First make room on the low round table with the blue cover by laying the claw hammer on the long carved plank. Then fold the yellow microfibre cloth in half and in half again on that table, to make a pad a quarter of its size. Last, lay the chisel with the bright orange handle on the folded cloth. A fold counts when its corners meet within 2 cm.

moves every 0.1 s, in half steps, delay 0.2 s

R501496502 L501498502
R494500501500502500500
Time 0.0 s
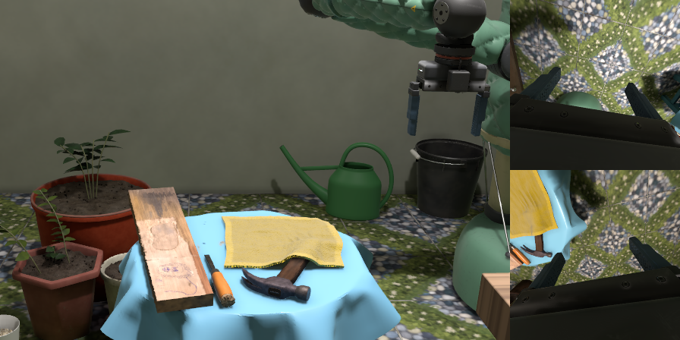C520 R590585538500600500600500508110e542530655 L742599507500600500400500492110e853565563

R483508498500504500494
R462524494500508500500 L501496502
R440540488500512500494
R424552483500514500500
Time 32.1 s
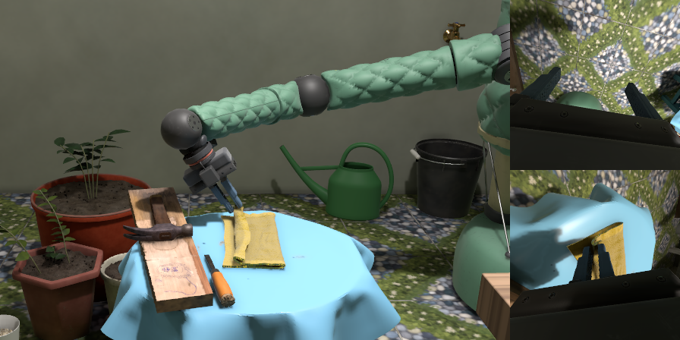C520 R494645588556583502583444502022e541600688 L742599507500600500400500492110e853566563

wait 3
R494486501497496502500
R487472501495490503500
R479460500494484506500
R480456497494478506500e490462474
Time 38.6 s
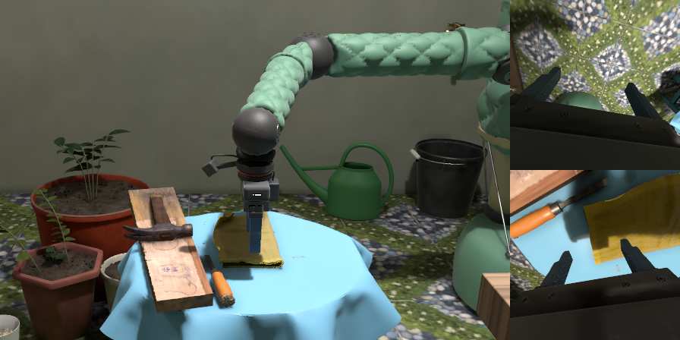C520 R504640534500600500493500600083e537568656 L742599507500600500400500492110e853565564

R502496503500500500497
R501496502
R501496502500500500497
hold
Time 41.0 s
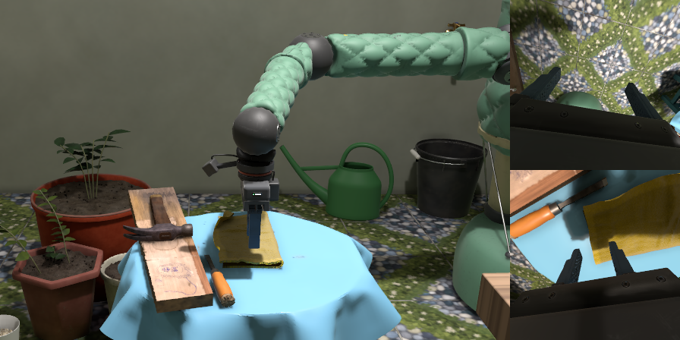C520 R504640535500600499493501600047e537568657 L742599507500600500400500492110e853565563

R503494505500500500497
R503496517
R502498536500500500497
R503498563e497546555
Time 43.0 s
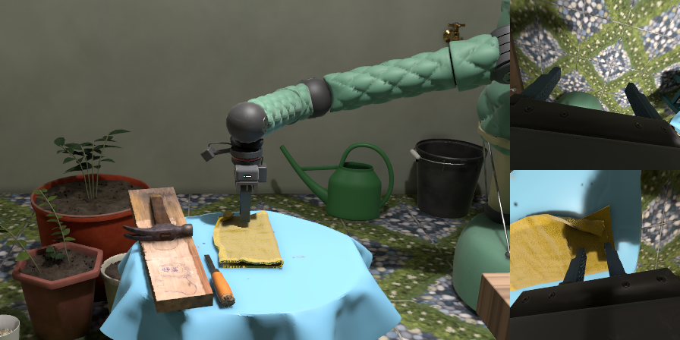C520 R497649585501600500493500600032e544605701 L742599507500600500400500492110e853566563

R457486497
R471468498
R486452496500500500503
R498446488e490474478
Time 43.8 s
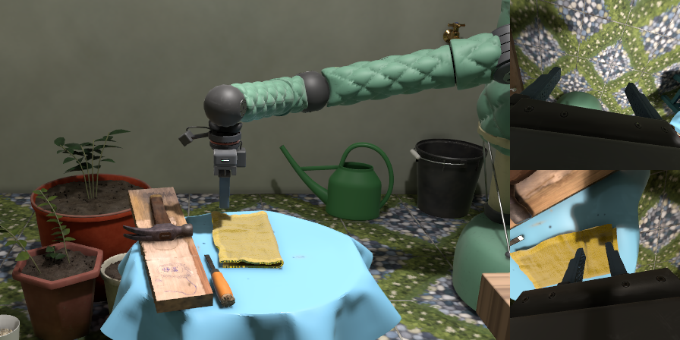C520 R489639577501600500493500600035e540597691 L742599507500600500400500492110e853566563

R536498397e482432416
R536496394498498501503e485420412
R535496400e489416407
R533496405
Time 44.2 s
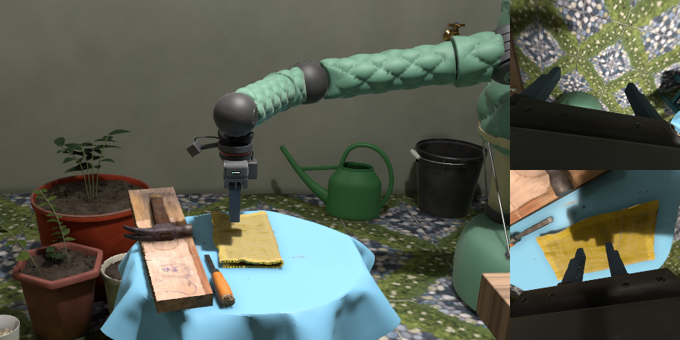C520 R496639556501600500493500600038e537586676 L742599507500600500400500492110e853566563

R528498420
R522496441
R512496468
R506496487
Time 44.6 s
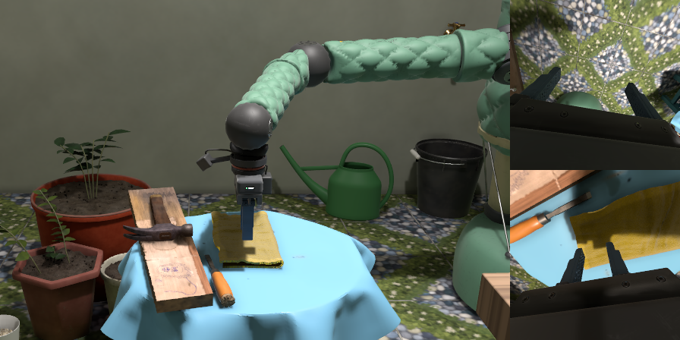C520 R501639539500600500492500600038e537572661 L742599507500600500400500492110e853565563

hold
L501498502
hold
R501496502
L501496502
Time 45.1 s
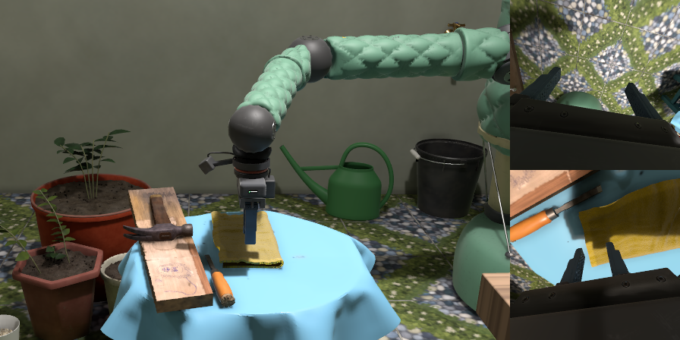C520 R502640537500600500492500600038e537570659 L742599507500600500400500492110e853566564

R501496511
R502496524500500500504
R502498547
R499498572500500500507
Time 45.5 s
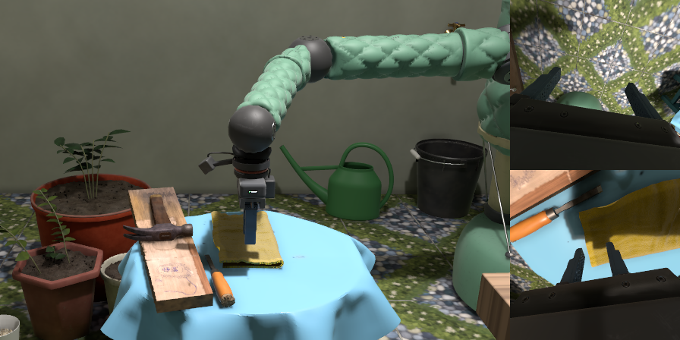C520 R502640538500600500492500600038e536572661 L742599507500600500400500492110e853565563

R498502593e504572580
R499502607500500500503e509574589 L501498502
R499502611
R499502607
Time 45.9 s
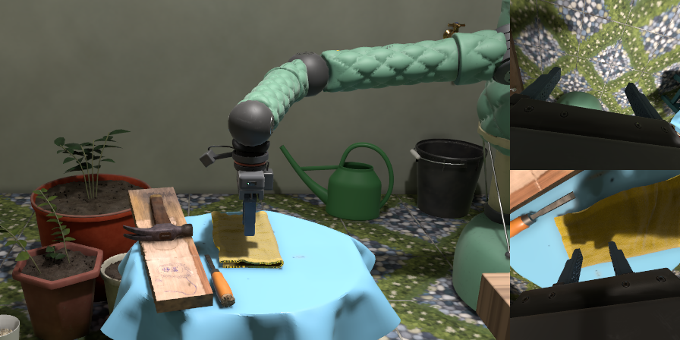C520 R501640554500600499493501600048e538588679 L742599507500600500400500492110e853566564

R499508595
R499512574
R500524553 L503498501
R501534534502500499503e507508524
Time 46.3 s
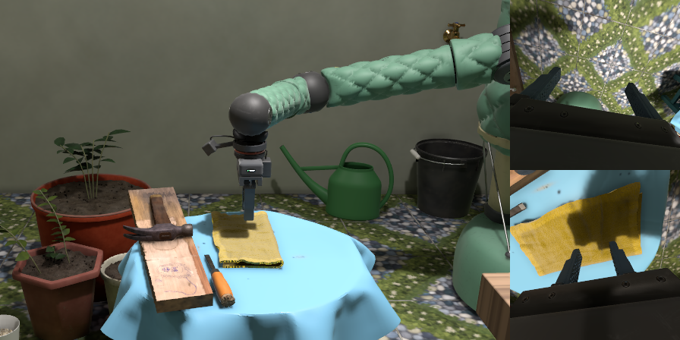C520 R501642574500600499493501600048e542602695 L742599507500600500400500492110e853566563

R501534518
R500528509
R505516504
R512504505 L501496502
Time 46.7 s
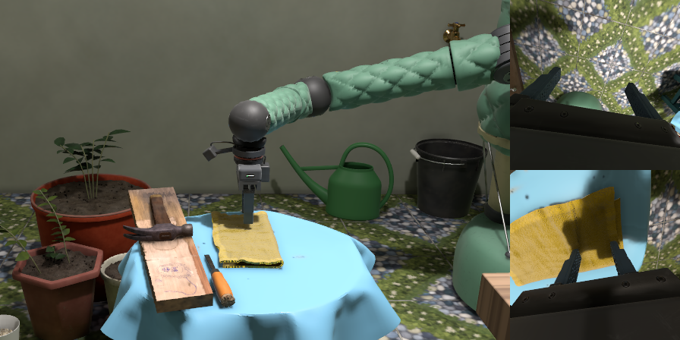C520 R501649581501600500493500600051e543604699 L742599507500600500400500492110e853566563

R515496505498500501497
R513496506
R509496504
hold
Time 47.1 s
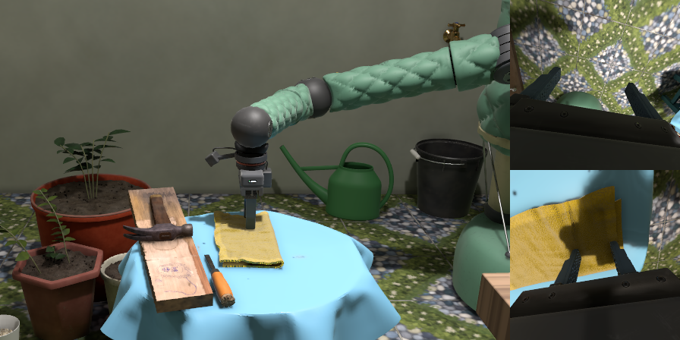C520 R503651582500600500493500600051e544605701 L742599507500600500400500492110e853566563

hold
R501496502
hold
R501496502500500500503
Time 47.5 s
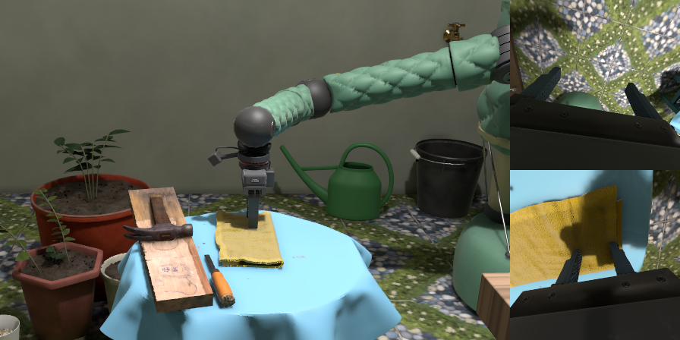C520 R503651582500600500493500600048e544605701 L742599507500600500400500492110e853566563

hold
hold
R501496502500500500497
hold
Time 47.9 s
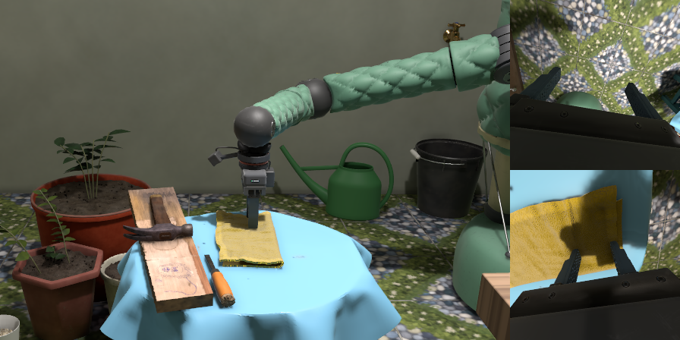C520 R503651582501600500493500600051e544605701 L742599507500600500400500492110e853566563

hold
R503492501
R507490501
R512492500
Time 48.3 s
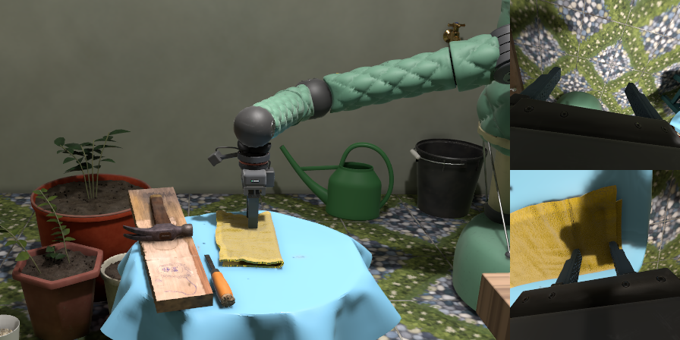C520 R503650582501600500493500600048e544605701 L742599507500600500400500492110e853566563

R513496502
R515496503
R516496504500500500503
R515496503500500500503
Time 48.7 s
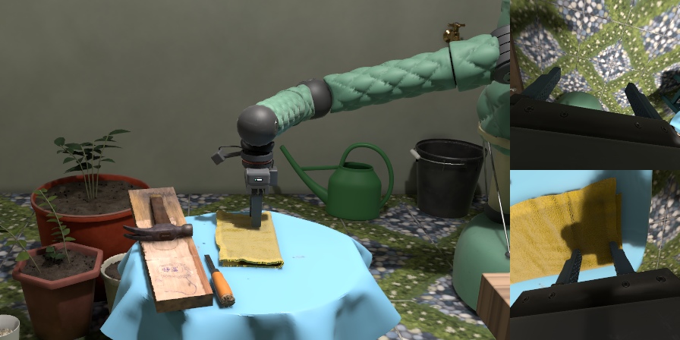C520 R506650582501600500493500600048e544606702 L742599507500600500400500492110e853566563

R513496502500500500503
R510496501
R505496501500500500497
hold
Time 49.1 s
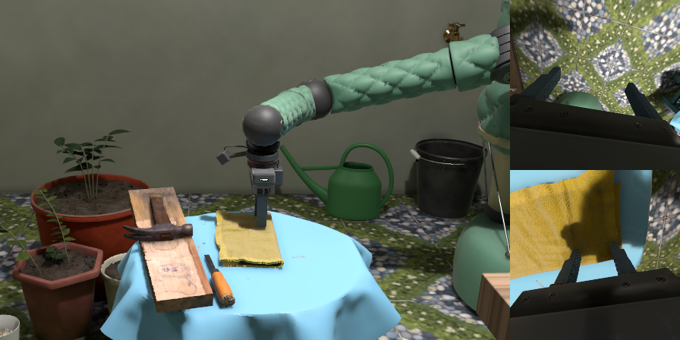C520 R508650583501600500493500600051e545607703 L742599507500600500400500492110e853566563

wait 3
R498484501
R491472500
R477464499
R461464499500500500497
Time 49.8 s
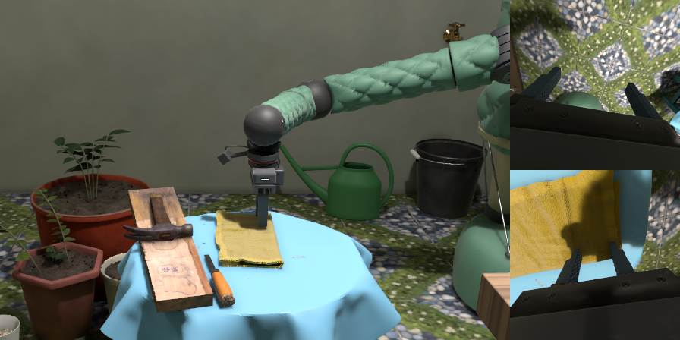C520 R508648583501600500493500600048e545606702 L742599507500600500400500492110e853566563

R438474501
R419486500e486472467
R409494499499500503497e485466465
R414496498
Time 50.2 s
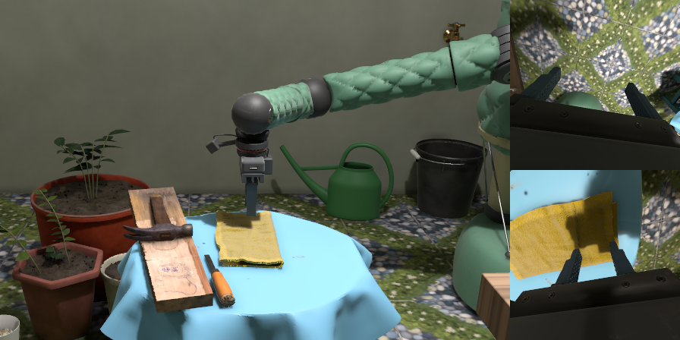C520 R500643582501600500493500600045e543604700 L742599507500600500400500492110e853566563

R431502500 L501498502
R452512500
R473524501
R488532500
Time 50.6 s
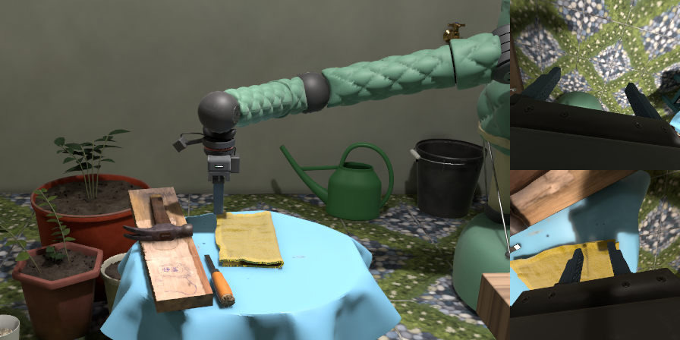C520 R482644582500600500493500600042e541599692 L742599507500600500400500492110e853566563

R499530503
R506518503
R514508504
R518500504
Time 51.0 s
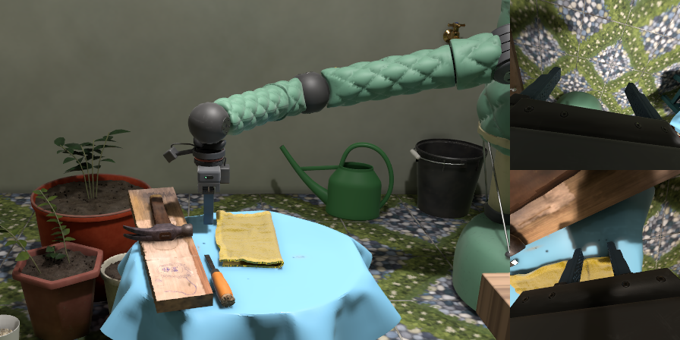C520 R479651582500600500493500600042e541600692 L742599507500600500400500492110e853566563

R520496503
R520494503e499496503
R518496504500500500497
R516496504500500500508
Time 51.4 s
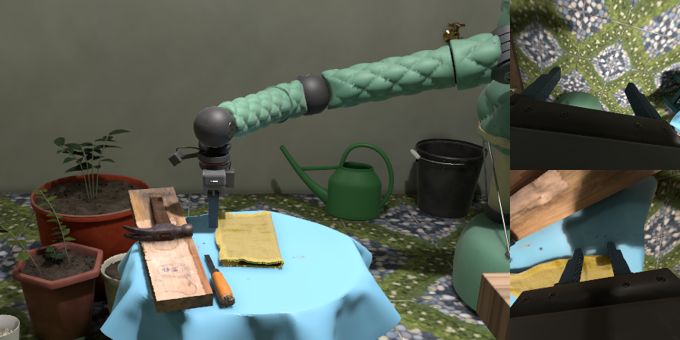C520 R483651582500600500493500600042e542601694 L742599507500600500400500492110e853566563

hold
hold
R501496502
hold
